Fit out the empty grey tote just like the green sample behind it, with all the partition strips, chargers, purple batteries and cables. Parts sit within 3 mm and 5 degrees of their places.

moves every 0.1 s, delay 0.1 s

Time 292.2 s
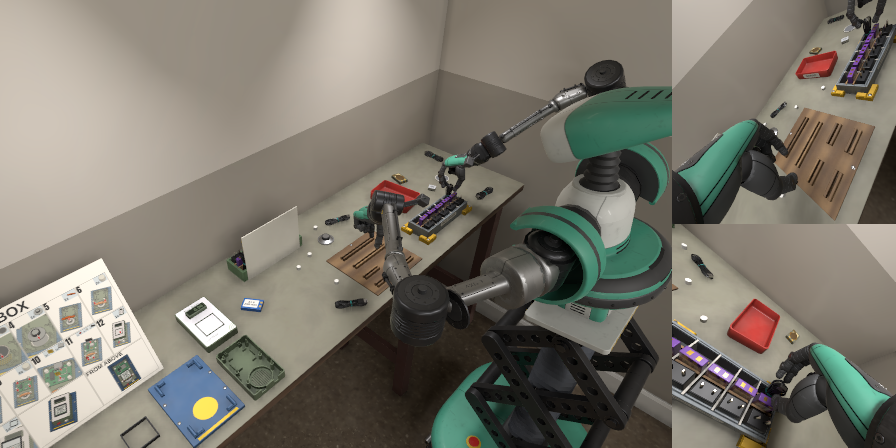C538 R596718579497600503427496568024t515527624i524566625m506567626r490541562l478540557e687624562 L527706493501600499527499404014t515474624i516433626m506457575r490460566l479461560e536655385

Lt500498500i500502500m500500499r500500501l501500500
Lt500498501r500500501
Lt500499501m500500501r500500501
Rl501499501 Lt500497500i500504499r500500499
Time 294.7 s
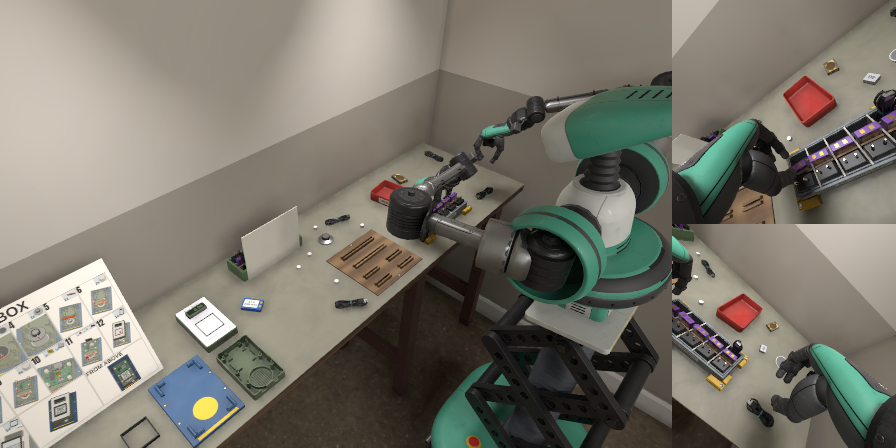C538 R626697589499600502419498559024t515527624i524566625m506567626r490540566l479539559e724626546 L571718544501600499577499436006t515469624i516438625m506456575r490460566l479461560e541657458

hold
hold
L500502500
L500504500
L500506499
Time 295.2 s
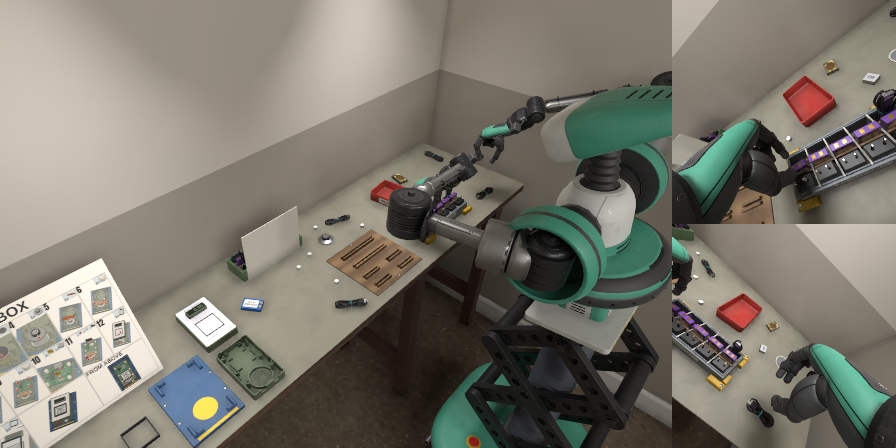C538 R626697589499600502419498559024t515527624i524566625m506567626r490540566l479539559e724626547 L571718544501600499577499436006t515469624i516438625m506456575r490460566l479461560e541658458

L500508499
L500509500e501501502
L500509500500499501500
L500508500
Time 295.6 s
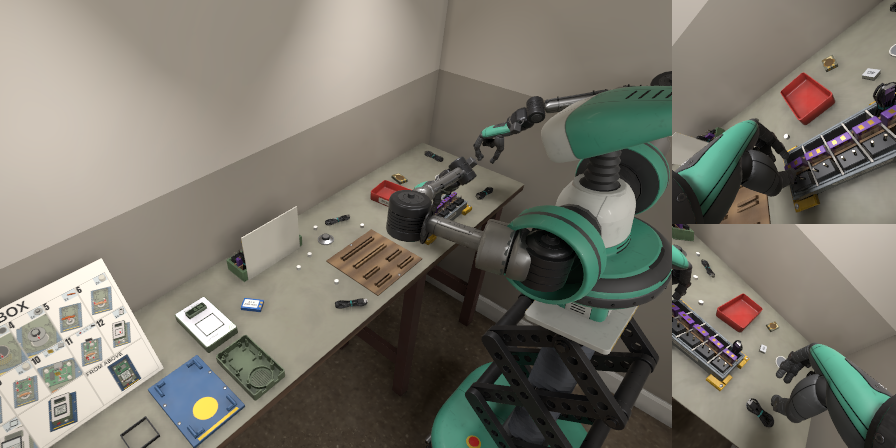C538 R626697589499600502419498559024t515527624i524566625m506567626r490540566l479539559e724626547 L571722544501600499577499436006t515469624i516438625m506456575r490460566l479461560e541659458

L500508500
L500507500
L500506500
L500504500501500500500
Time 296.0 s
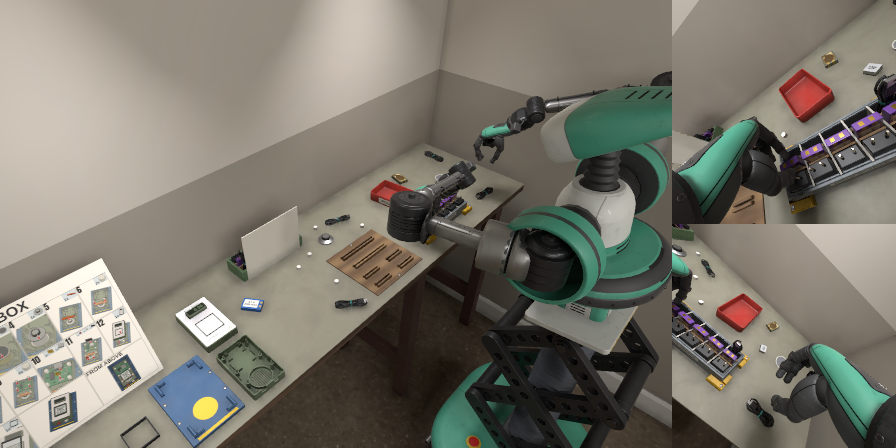C538 R626697589499600502419498559024t515527624i524566625m506567626r490540566l479539559e724626546 L571725544500600499578499437006t515469624i516438625m506456575r490460566l479461560e542660459

L500503499
L500502499t500501500
hold
hold
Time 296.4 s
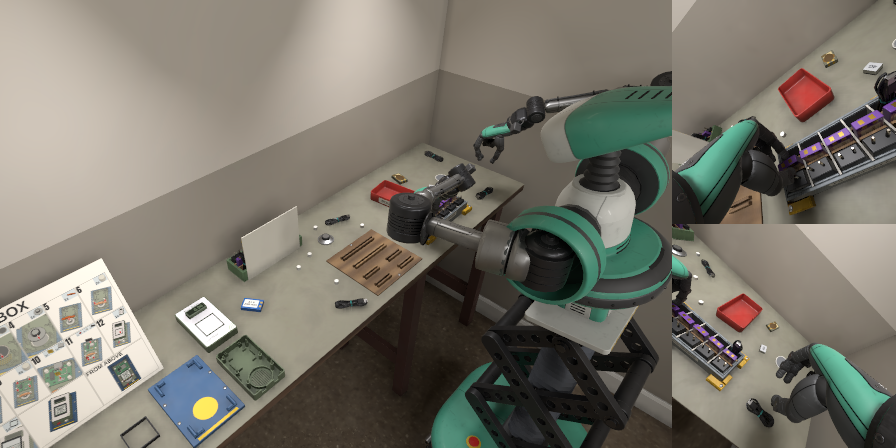C538 R626697589499600502419498559024t515527624i524566625m506567626r490540566l479539559e724626546 L571726544500600500578500437006t515468624i516438625m506456575r490460566l479461560e542661459

Lt500497500i500504500
hold
Lt500497500i500504500
Lt500496500i500505500
Lt501498500i501503499m500500499
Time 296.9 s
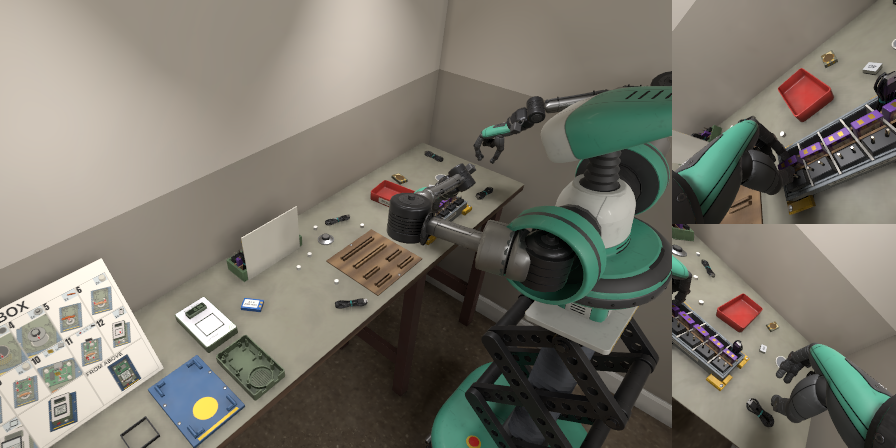C538 R626697589499600502419498559024t515527624i524566625m506567626r490540566l479539559e724626546 L571726544500600500578500437002t515466624i516441626m506457575r490460566l479461560e542661459

Lt501493498i501508497m500500498r500500498l500500498
Lt502488496i502513495m500500497r500500497l501500497
Lt502487495i502513495m500500497
L500500500t502486495i502513495m500500497r500500497l501499497
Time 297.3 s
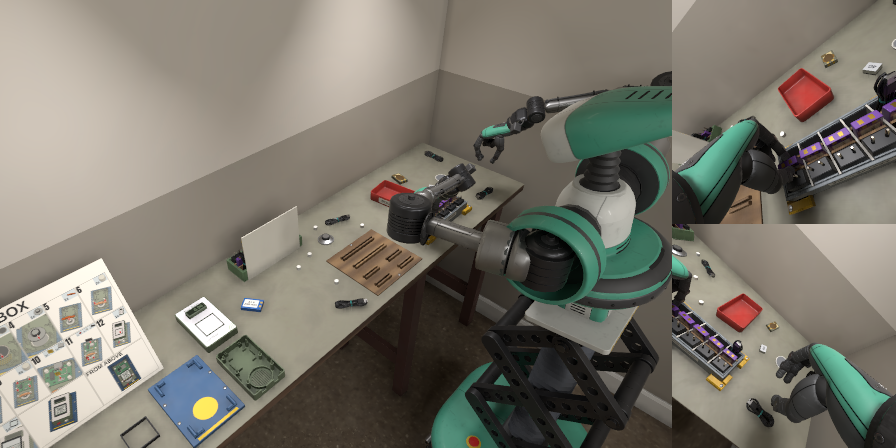C538 R626697589499600502419498559024t515527624i524566625m506567626r490540566l479539559e724626546 L571726544500600500578500437001t515465624i516443625m506456573r490460565l479461558e542661459

L500499500t502487496m500500497r500500497
L500498500t501491498i501509497m500500497l500500498
Lt501495499i501505499m500500497r500500497l500500498
Lm500500497l500500498
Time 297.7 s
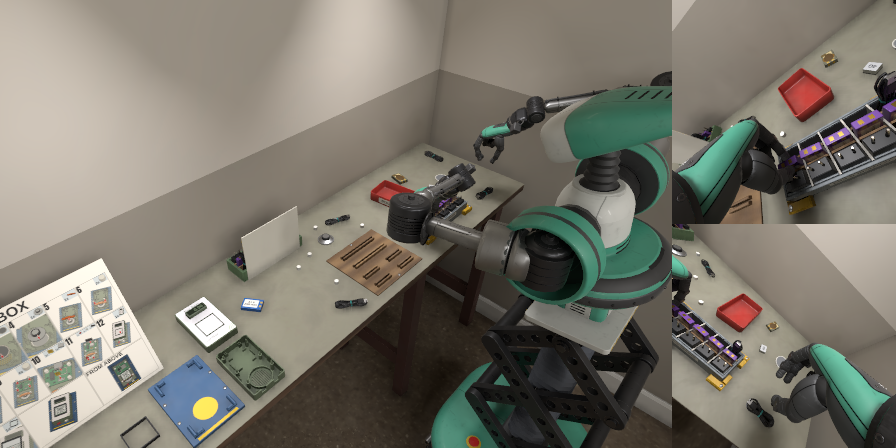C538 R626697589499600502419498559024t515527624i524566625m506567626r490540566l479539559e724626546 L571726544500600500578500437000t515465624i516443625m506456569r490460561l479460555e542661459

Lm500500497r500499498l500499498
Li501506498m500500497
L500499500500501500500
L500498500500503500500r499499499
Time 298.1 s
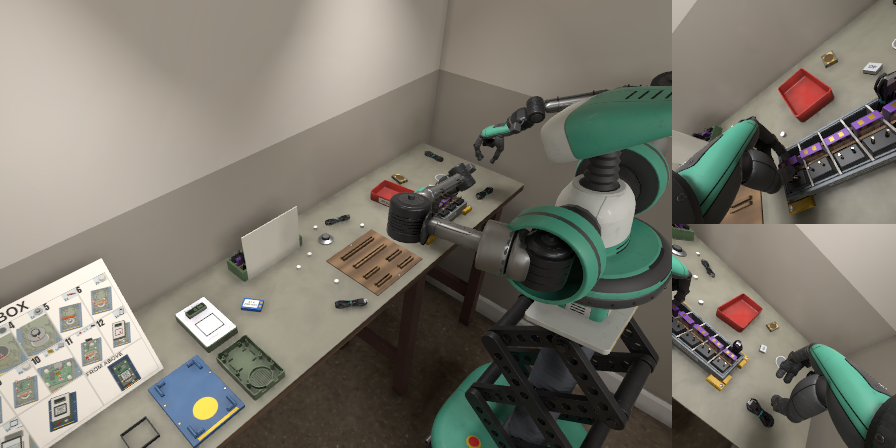C538 R626697589499600502419498559024t515527624i524566625m506567626r490540566l479539559e724626546 L571726544500600500578500437001t515465624i516442626m506456566r491459559l479460553e542661459

L499498500500505499500
L499498501500505499500
L499500501500504500500
L499503500
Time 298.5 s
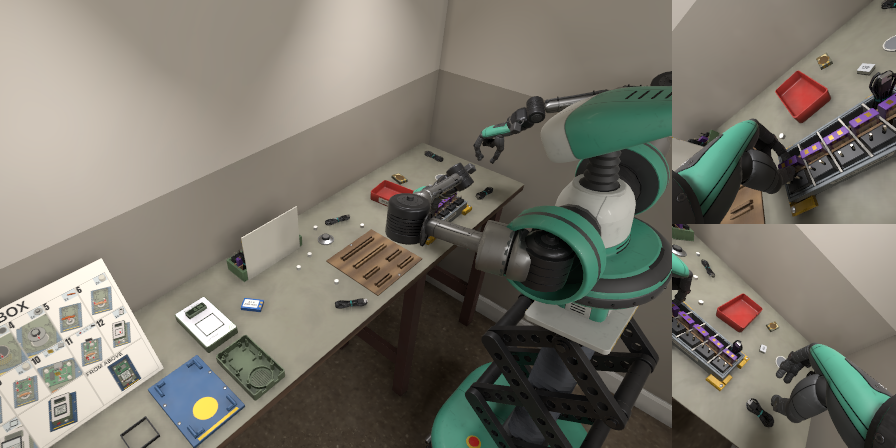C538 R626697589499600502419498559024t515527624i524566625m506567626r490540566l479539559e724626546 L571725544501600499574499432001t515465624i516442625m506456565r490459558l479459553e541661457

L500504500
hold
Lt502493498i501506498r500499500
Lt501494498r500499499l500499500
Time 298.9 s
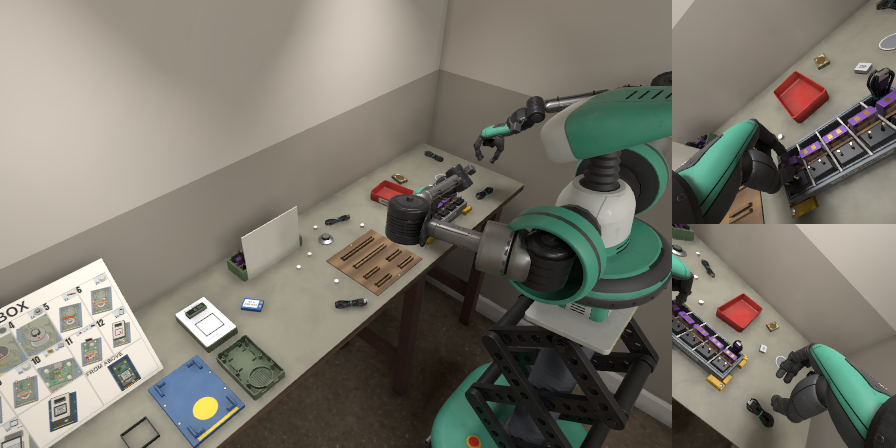C538 R626697589499600502419498559024t515527624i524566625m506567626r490540566l479539559e724626546 L570726544500600499573499431001t515465624i516442625m506456565r490459558l479459553e541661457

Lt502493498
Rt500494500i500506500m500505500 Lt501497499i500503499
Rt500491500i500509500m500509500 Lt500500501i499500500r500501500l500501500
Lt500501500i500499500
Lt500502500i500498500
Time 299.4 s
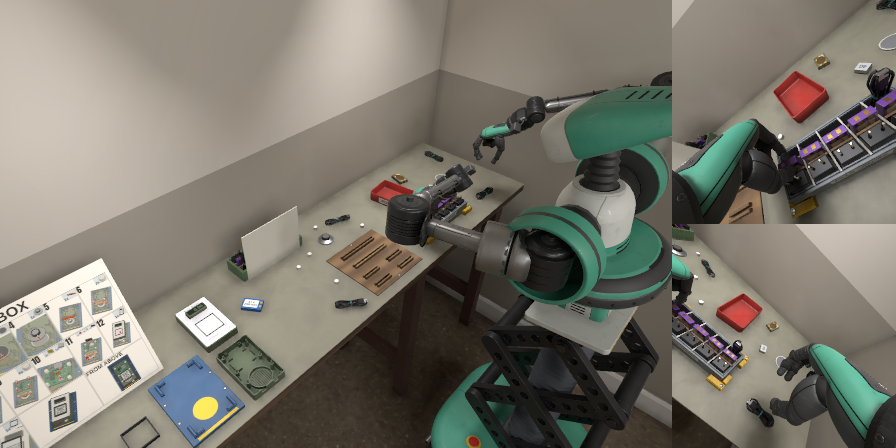C538 R626697589499600502419498559037t515521624i524573625m506573626r490540566l479539559e724626546 L570726544500600499573499431002t515466624i516441626m506456565r490458558l478459553e541661457

Lt500503500i500498500
Lt500504500i500497500
Lt500505500i500497500
Lt500506500
hold
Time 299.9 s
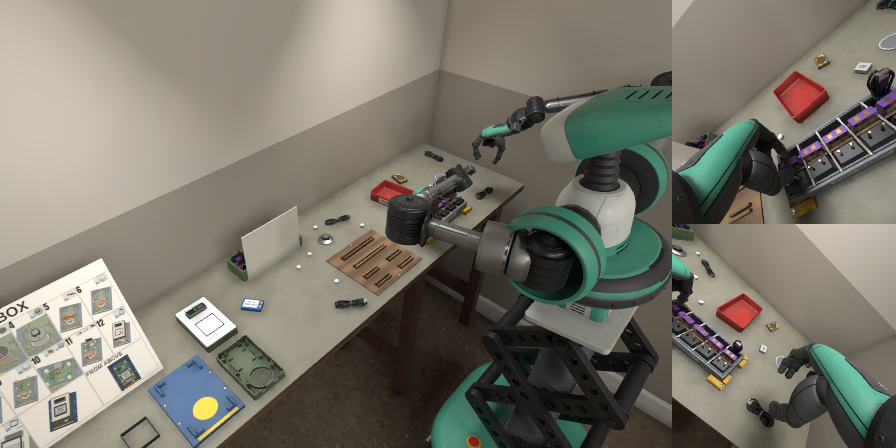C538 R626697589499600502419498559042t515518624i524575625m506576626r490540566l479539559e724626546 L570726544500600499573499431005t515468624i516438626m506456565r490459558l478460553e541661457

Lt500505501
R502501502 L500494499
R506503505500502500500 L499483498
R511513509500504500500 L492475490500502500500t500501500e491485486
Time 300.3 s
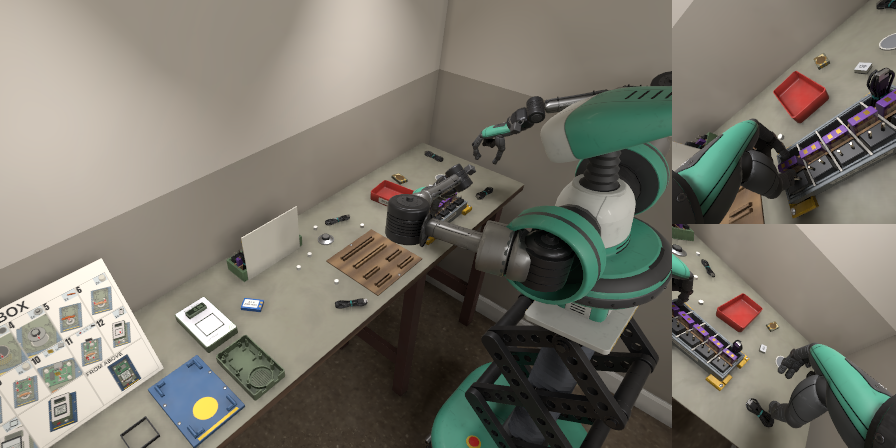C538 R626697589499600502419498559042t515518624i524575625m506576626r490540566l479539559e724626546 L570726544500600499573499431010t515472624i516437626m506456565r490459558l478460553e541661457

R515529514500507500500 L481475477500505500500t500498500i499499500m500500502r500500502l501500501e483483469
R517540516500510499500 L471479466500509500500t500497500r500500503l501501502e478486452
R517543517500511499500 L465483459500512500500m500500502r500501504l501502503e478490440
R516540515500510499500 L462485454499515500500m500500502r500501504l501502503e482492431
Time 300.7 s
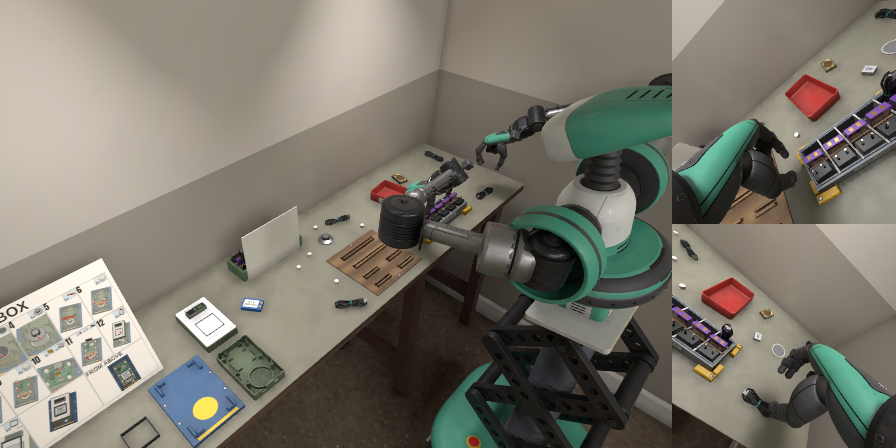C538 R633710596500600502427498568042t515518624i524575625m506576626r490540566l479539559e724630549 L561715533500600500566499424010t515471625i515436626m506456566r490459560l479460554e532654438

R513535512500508500500 L462485453499516500500m500502505r500500505e489495427
R509528508501505500500 L462484454500517500500l500500502e497496426
R505523503 L462486454500516499500m500501504r500500502e505498431
R502515500 L464487456499514499500m500500502r500500501l500500502
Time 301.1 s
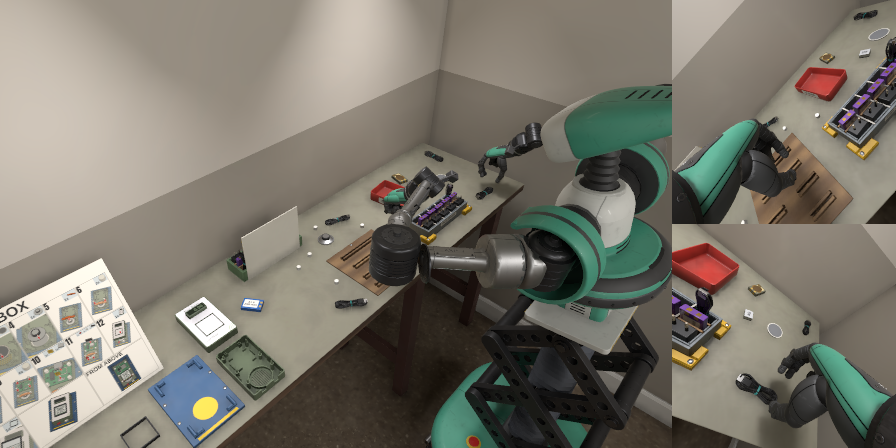C538 R638723600500600502434499575042t515518624i524575625m506576626r490540566l479539559e724637551 L547709516500600499548499412009t515471625i515436626m506458570r490460565l479462557e529652414

R500506500 L467487461500512500500m500499502
L472490466500510500500r500500501l500500501
L476493471499508500500l500499501
L482498479499505500500m500499501
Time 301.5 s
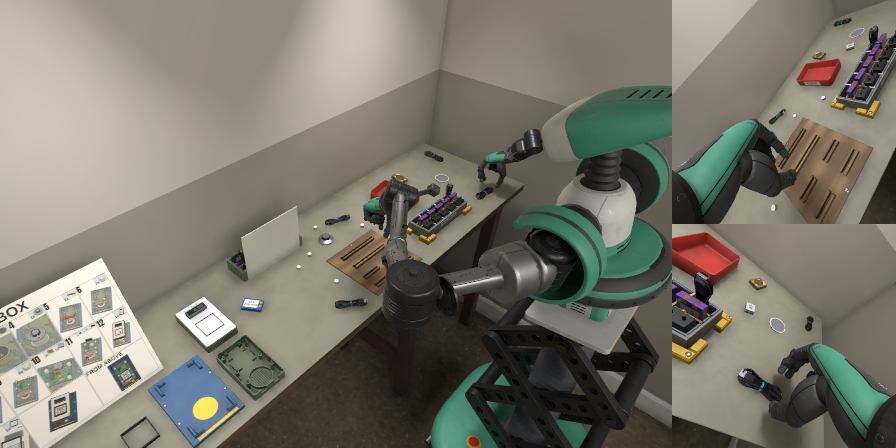C538 R638728600500600502434498575042t515518624i524575625m506576626r490540566l479539559e725641552 L532704499501600500532500405009t515471625i515436626m507457573r490460566l479462559e534653391

L489506487
L495509494
hold
L500501500
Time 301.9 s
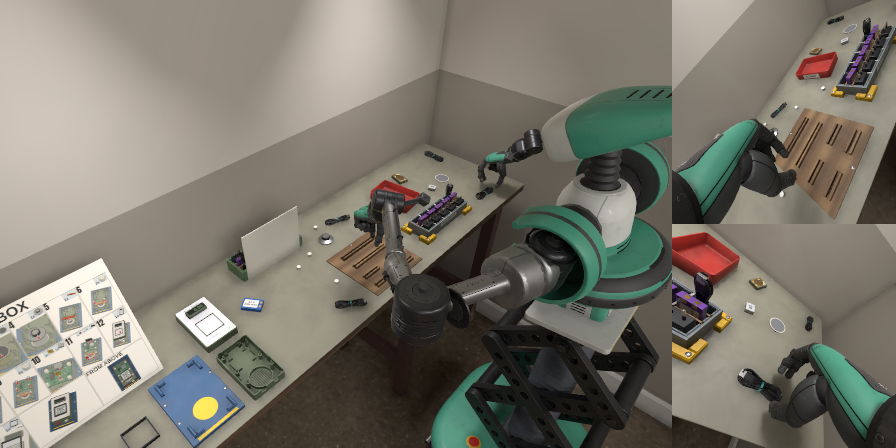C538 R638727600500600502434498575042t515518624i524575625m506576626r490540566l479539559e725641552 L527706492501600499527499404009t515471625i515436626m507457574r490460566l479461559e536654385

L500500500
hold
R500502500e497498500 Le499507500
R500506500
R500510500499500500500
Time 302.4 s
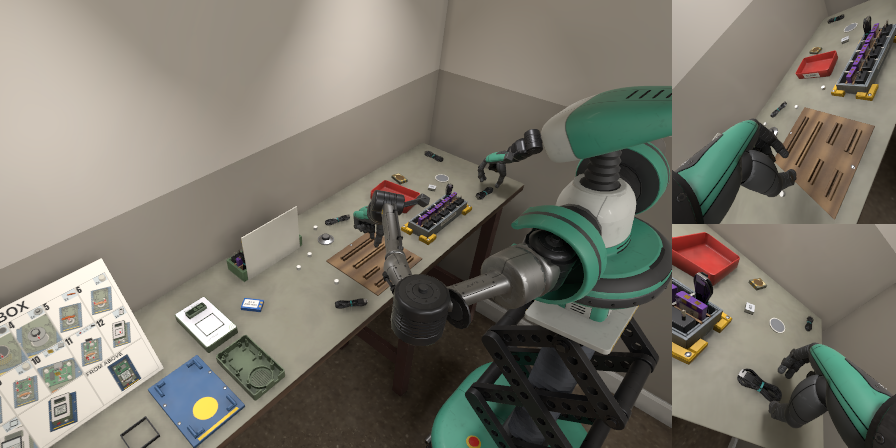C538 R638728600500600502434498575042t515518624i524575625m506576626r490540566l479539559e725641552 L527706492501600499527499404009t515471625i515436626m507457574r490460566l479461559e536655385

R500509502
R501513500
R500512499
R500509500
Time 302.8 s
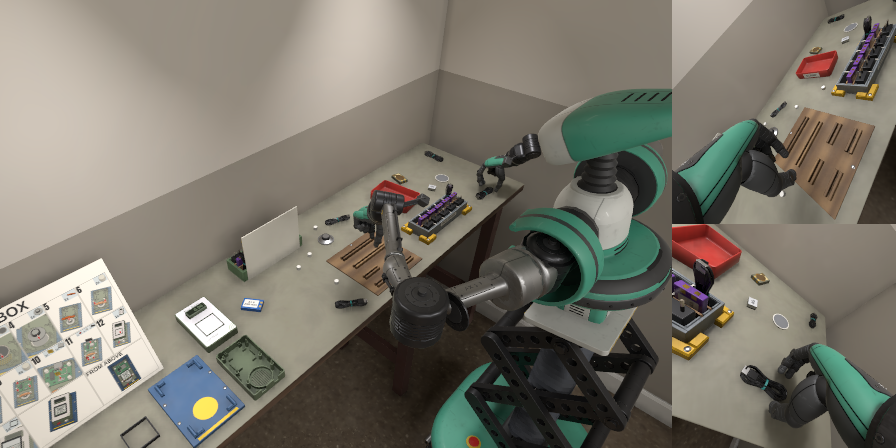C538 R639733601500600501434499575042t515518624i524575625m506576626r490540566l479539559e725645553 L527706492501600499527499404009t515471625i515436626m507457574r490460566l479461559e536656385

R500507501
R500505500
hold
hold
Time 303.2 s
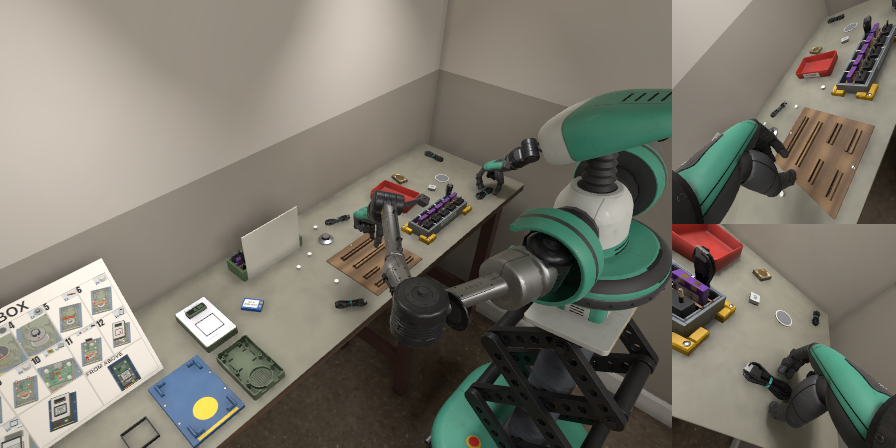C538 R638736601500600501434499575042t515518624i524575625m506576626r490540566l479539559e725649553 L527706492501600499527499404009t515471625i515436626m507457574r490460566l479461559e536656385

hold
Rt500506500i500496500m500494500
hold
Rt500506500i500496500
Rt500505500i500496500m500494500
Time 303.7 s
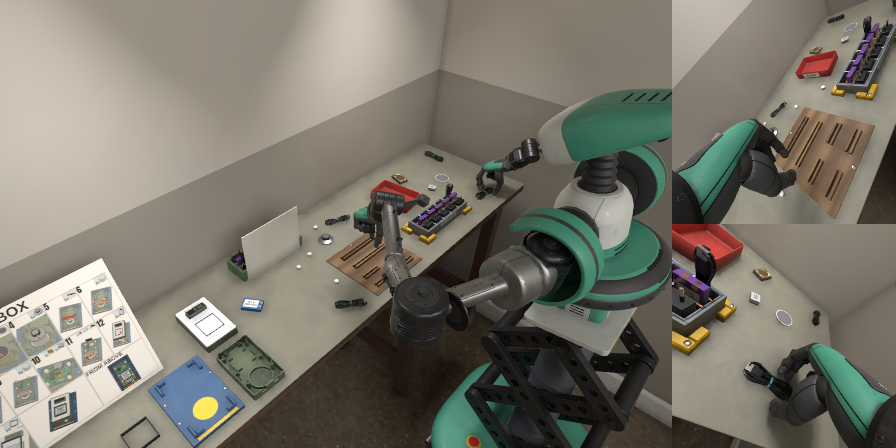C538 R638736601500600501434499575033t515523624i524572625m506571626r490540566l479539559e725649553 L527706492501600499527499404009t515471625i515436626m507457574r490460566l479461559e536656385

Rt500504500i500496500m500494500
Rt500499500m500499500
hold
Rt501508498m500495498
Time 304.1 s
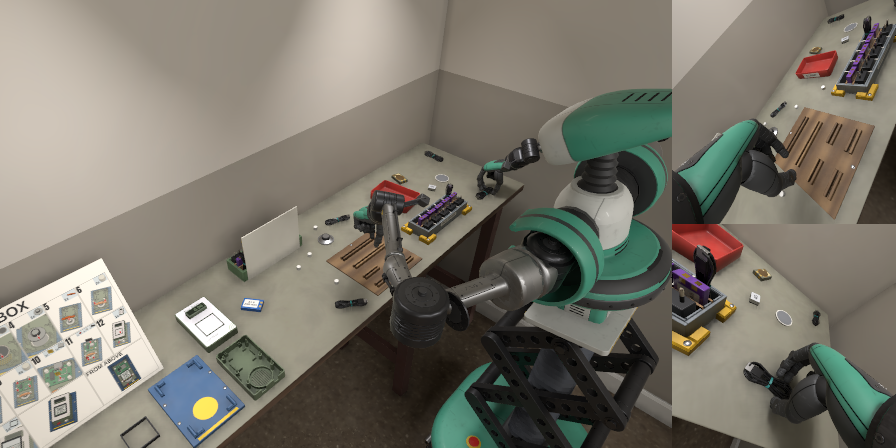C538 R638736601500600501434499575030t515523625i524569625m506568626r490540566l479539559e725649553 L527706492501600499527499404009t515471625i515436626m507457574r490460566l479461559e536656385

Rt502516496i499496499m500492497r500500497l500500498
Rt502521495i499493499m500490497
R500497500t501518495i499493498r500500497l501500497
R500492500r500500497l501501497
